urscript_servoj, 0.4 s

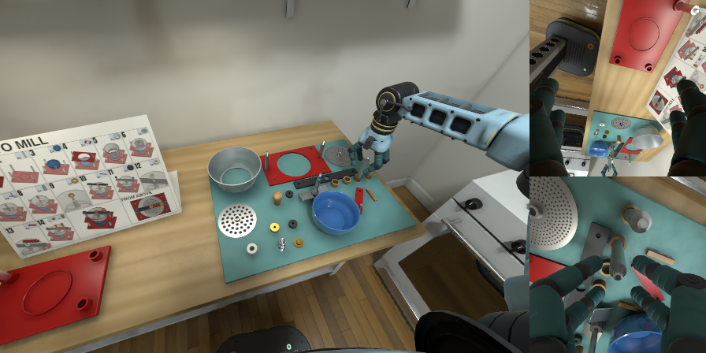R joints 95 59 -106 75 -84 80 -14, 533 -400 940, 0 0 -100, -87 -50 0, 28, tips 19 -22 131, 19 22 131, -19 22 131, -19 -22 131. L joints 93 116 -59 113 -63 116 28, 247 473 1162, 8 -22 -97, 93 36 0, 112, tips 19 66 131, 19 -66 131, -19 -66 131, -19 66 131. Torso joints 715. Base. Camera 129 -12 1412, 64 -11 -76, -16 -99 0
servoj([1.6664, 1.0234, -1.8478, 1.3171, -1.4724, 1.3961, -0.2422]) # right
rq_move(191) # right
set_thumb([0.019, -0.022, 0.131]) # right
set_index([0.019, 0.022, 0.131]) # right
set_middle([-0.019, 0.022, 0.131]) # right
set_ring([-0.019, -0.022, 0.131]) # right
servoj([1.6256, 2.0263, -1.0309, 1.9668, -1.0949, 2.0195, 0.4903]) # left
rq_move(0) # left
set_thumb([0.019, 0.066, 0.131]) # left
set_index([0.019, -0.066, 0.131]) # left
set_middle([-0.019, -0.066, 0.131]) # left
set_ring([-0.019, 0.066, 0.131]) # left
set_torso([0.715])
set_base([0.000, 0.000, 0.0000])

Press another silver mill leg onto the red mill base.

servoj([1.6707, 1.0288, -1.8471, 1.3316, -1.4785, 1.3927, -0.2237]) # right
rq_move(189) # right
set_ring([-0.019, -0.021, 0.131]) # right
set_base([0.000, 0.000, -0.0001])
